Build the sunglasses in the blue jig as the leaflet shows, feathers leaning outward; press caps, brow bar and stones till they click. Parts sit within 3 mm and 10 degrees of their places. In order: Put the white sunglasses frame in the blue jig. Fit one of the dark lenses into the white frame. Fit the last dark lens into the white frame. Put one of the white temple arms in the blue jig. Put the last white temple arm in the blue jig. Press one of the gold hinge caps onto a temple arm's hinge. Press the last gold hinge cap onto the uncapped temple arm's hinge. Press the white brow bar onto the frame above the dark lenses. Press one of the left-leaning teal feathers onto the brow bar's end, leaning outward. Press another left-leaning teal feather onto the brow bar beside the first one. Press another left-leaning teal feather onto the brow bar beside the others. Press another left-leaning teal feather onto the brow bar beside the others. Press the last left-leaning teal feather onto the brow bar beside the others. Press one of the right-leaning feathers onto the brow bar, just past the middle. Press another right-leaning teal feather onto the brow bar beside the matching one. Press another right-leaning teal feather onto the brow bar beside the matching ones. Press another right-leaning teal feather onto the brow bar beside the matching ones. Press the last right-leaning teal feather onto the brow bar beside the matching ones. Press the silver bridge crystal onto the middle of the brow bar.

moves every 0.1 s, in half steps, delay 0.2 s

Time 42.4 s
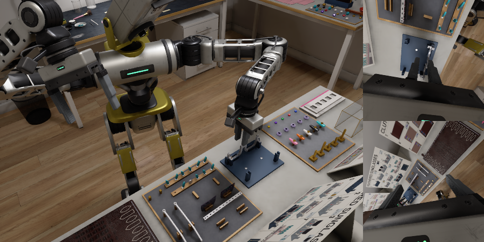C541 R444590366530590468406534506110e369583391 L537662407500600500443500582023e573612467

L462500414
L468506430
L475512447
L484524464
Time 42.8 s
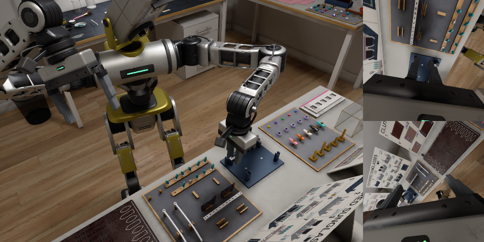C541 R444590366530590468406534506110e369583391 L529662388500600500443500582023e564611448

L490538474
L495552486
L499558496
L500550500
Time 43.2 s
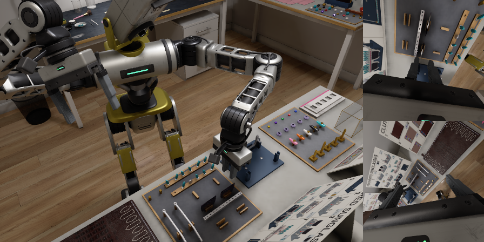C541 R444590366530590468406534506110e369583391 L525669380500600500443500582023e561614443

L500534500
L500518500
L500506500
hold
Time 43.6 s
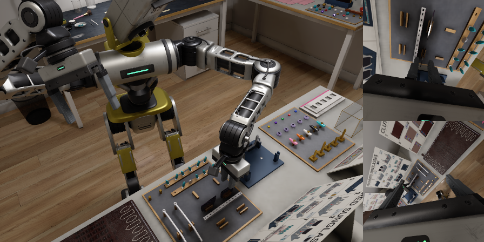C541 R444590366530590468406534506110e369583391 L525678380500600500443500582023e561618443

hold
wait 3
L500516500500498500497
L500530500500498500490e499506498
L500534500
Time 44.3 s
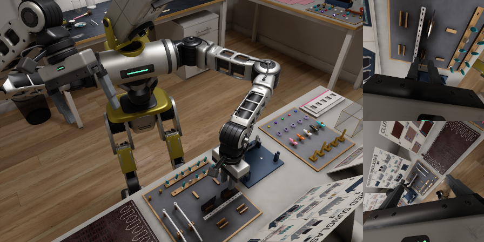C541 R444590366530590468406534506110e369583391 L525680380500600500443500582020e561619443

L499524498
L500516500
hold
hold
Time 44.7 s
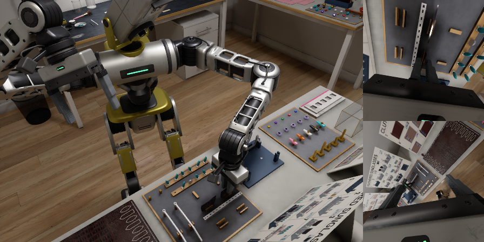C541 R444590366530590468406534506110e369583391 L525686380500600500442500582013e560620442

L500500500500500500487
hold
hold
hold
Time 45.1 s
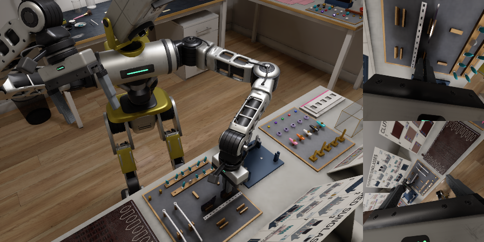C541 R444590366530590468406534506110e369583391 L525686380500600500442500582001e560620442

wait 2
L500480500
L500460500
L503446503
L504444507
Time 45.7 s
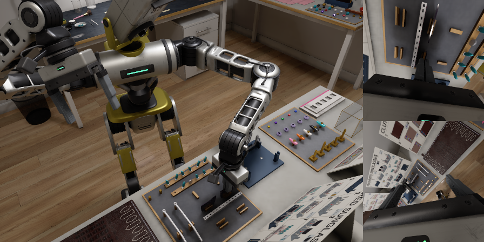C541 R444590366530590468406534506110e369583391 L525683380500600500442500582001e561619442

L506446513
L510452518
L513460521
L515466526
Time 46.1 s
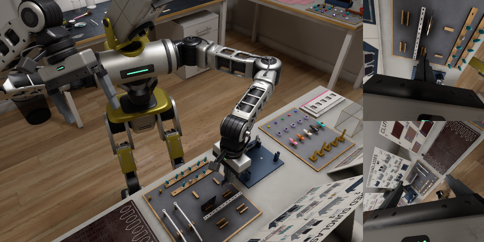C541 R444590366530590468406534506110e369583391 L526671382500600500442500582001e563614445

L519472534e520484535
L523478541e522484540
L525486547
L529492551
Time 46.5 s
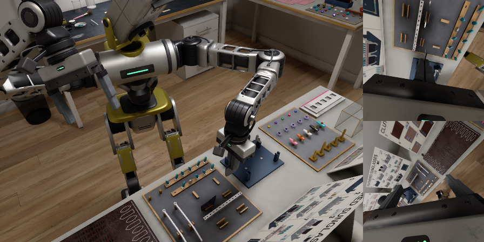C541 R444590366531590468406534506110e369583391 L530664389500600499442500582001e567611453

L537496563
L546498577500502500500
L554498591
L557500601
